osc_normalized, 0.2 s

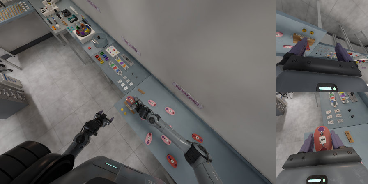R 419 150 175, 42 70 -58, 87 -49 4, 56. L 231 292 184, 44 5 -90, 19 97 15, 94. Base. Camera 213 18 984, 34 12 -93, 32 -95 0

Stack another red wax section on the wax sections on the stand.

[0.009, 0.003, -0.113, -0.018, 0.064, 0.000, 0.01, 0.000, 0.000, 0.000, 0.000, 0.000, 0.000, -1.00, 0.000, 0.000, 0.000]
